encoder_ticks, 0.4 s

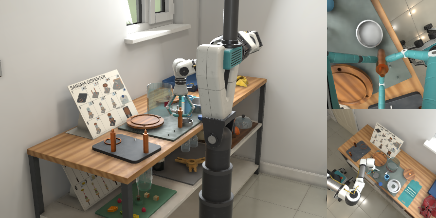R joints 44 85 -69 119 73 -70 -80, 398 -474 59, 0 0 -100, -44 90 0, 20, tips 0 -16 166, 15 8 166, -14 9 166. Torso joints 454. Base. Camera -539 1436 846, 45 -83 -32, -88 -48 -1
2544,3017,1261,3401,2883,1256,1135,20,0,-16,166,15,8,166,-14,9,166,454,0,0,2048

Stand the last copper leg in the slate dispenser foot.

2600,2949,1302,3449,2895,1135,925,5,0,-6,160,2,2,159,-1,0,159,454,0,0,2048
